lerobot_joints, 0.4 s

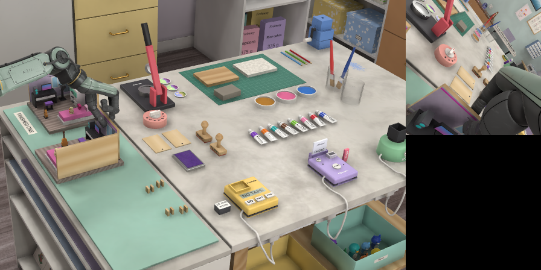R joints -36 11 76 -35 -58 33, 595 247 878, 12 -25 -96, 98 15 9, 0, tips 20 44 148, 22 66 151, 8 54 76, -14 52 67. Torso joints 821. Camera 251 -1519 1951, 30 79 -53, 95 -32 5
{"j1.pos": -35.9, "j2.pos": 11.3, "j3.pos": 76.4, "j4.pos": -35.3, "j5.pos": -58.5, "j6.pos": 33.4, "grip.pos": 0, "thumb_x.pos": 19.7, "thumb_y.pos": 44.3, "thumb_z.pos": 148.3, "index_x.pos": 21.8, "index_y.pos": 66.5, "index_z.pos": 150.5, "middle_x.pos": 8.3, "middle_y.pos": 54.4, "middle_z.pos": 75.7, "ring_x.pos": -14.2, "ring_y.pos": 51.6, "ring_z.pos": 67.4, "t1.pos": 820.9}

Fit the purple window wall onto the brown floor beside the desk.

{"j1.pos": -35.7, "j2.pos": 10.4, "j3.pos": 76.5, "j4.pos": -35.8, "j5.pos": -57.0, "j6.pos": 34.5, "grip.pos": 0, "thumb_x.pos": 21.2, "thumb_y.pos": 51.3, "thumb_z.pos": 146.3, "index_x.pos": 22.8, "index_y.pos": 58.6, "index_z.pos": 148.0, "middle_x.pos": 8.3, "middle_y.pos": 54.3, "middle_z.pos": 75.6, "ring_x.pos": -14.2, "ring_y.pos": 51.7, "ring_z.pos": 67.5, "t1.pos": 820.7}
